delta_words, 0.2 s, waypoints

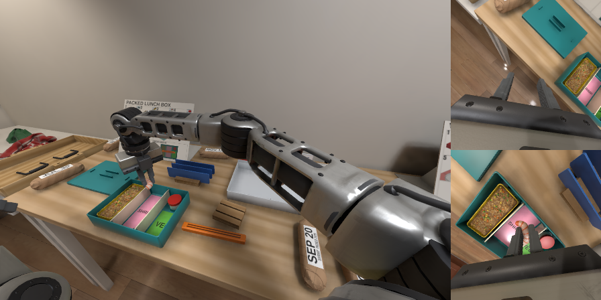R -254 333 381, -4 100 5, 72 0 69, 13. L -520 282 224, -16 84 52, 96 0 30, 49. Base. Camera 1292, 0 49 87, 100 0 0

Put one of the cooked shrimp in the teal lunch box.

R left 5 down 16 near 1 tipaway 0 close 1 L right 0 B500500500
